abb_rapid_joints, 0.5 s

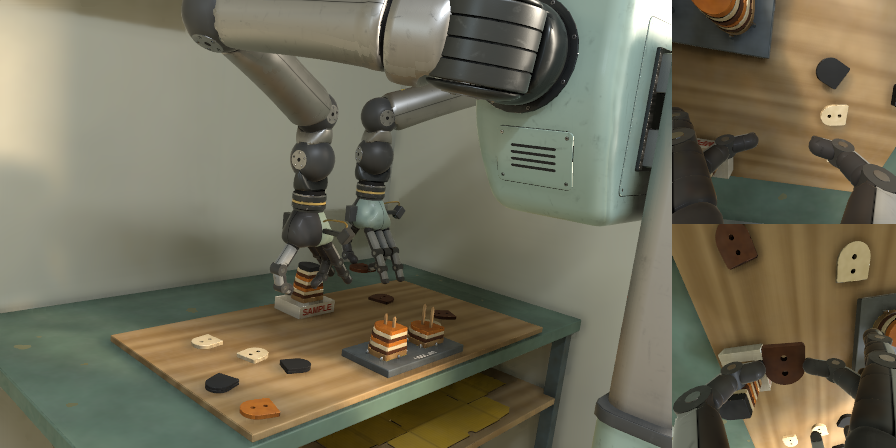R joints 94 26 -113 94 -68 2 -18, 535 -135 121, 0 0 -100, -100 7 0, 37, tips 0 -28 129, 23 88 140, 0 27 131, -23 90 139. L joints 97 22 -117 105 -64 0 86, 477 85 118, 1 -2 -100, -9 100 -2, 50, tips 0 34 131, 23 -100 131, 0 -33 132, -23 -103 129. Torso joints 808. Base. Camera -311 822 444, 69 -70 -18, -70 -71 10
T_ROB_R: MoveAbsJ [94.5,25.7,-113.4,93.8,-68.2,2.4,-18.3], vmax, fine, tool0;
T_ROB_R: g_MoveTo 36.6;
T_ROB_R: Set_thumb [0.0,-27.8,129.3];
T_ROB_R: Set_index [23.0,88.1,140.2];
T_ROB_R: Set_middle [0.0,26.5,130.7];
T_ROB_R: Set_ring [-23.0,89.7,139.1];
T_ROB_L: MoveAbsJ [96.8,21.9,-116.5,104.9,-64.1,-0.3,86.5], vmax, fine, tool0;
T_ROB_L: g_MoveTo 50.1;
T_ROB_L: Set_thumb [0.0,34.4,130.5];
T_ROB_L: Set_index [23.0,-100.5,131.1];
T_ROB_L: Set_middle [0.0,-33.4,132.3];
T_ROB_L: Set_ring [-23.0,-102.8,129.0];
Set_torso [807.7];
Set_base [0.0,0.0,0.0];

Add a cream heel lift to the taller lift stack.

T_ROB_R: MoveAbsJ [91.6,20.9,-107.3,111.6,-73.8,-4.4,51.7], vmax, fine, tool0;
T_ROB_R: g_MoveTo 22.1;
T_ROB_R: Set_thumb [0.0,-16.7,124.3];
T_ROB_R: Set_index [23.0,86.6,141.7];
T_ROB_R: Set_middle [0.0,9.5,122.7];
T_ROB_R: Set_ring [-23.0,80.5,143.6];
T_ROB_L: MoveAbsJ [91.3,28.7,-124.0,87.4,-56.0,2.2,66.8], vmax, fine, tool0;
T_ROB_L: g_MoveTo 50.5;
T_ROB_L: Set_thumb [0.0,34.4,130.9];
T_ROB_L: Set_index [23.0,-103.5,128.1];
T_ROB_L: Set_middle [0.0,-33.5,132.2];
T_ROB_L: Set_ring [-23.0,-102.1,129.2];
Set_torso [806.5];
